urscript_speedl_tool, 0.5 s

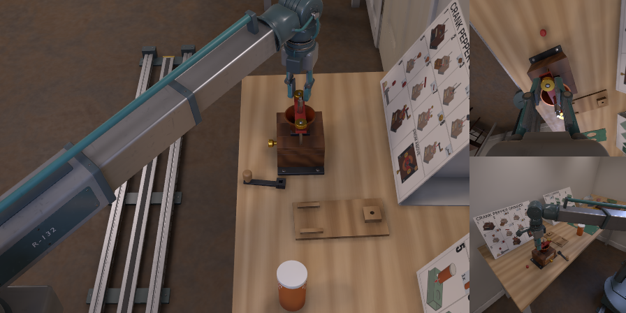R 85 947 1083, 0 100 0, 92 0 -38, 25. Camera 1096, -5 73 68, 100 7 0

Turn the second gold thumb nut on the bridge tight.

speedl(in_tool([0.000, 0.001, 0.001, 0.00, 0.00, 0.09]), a=5)
rq_move(163)
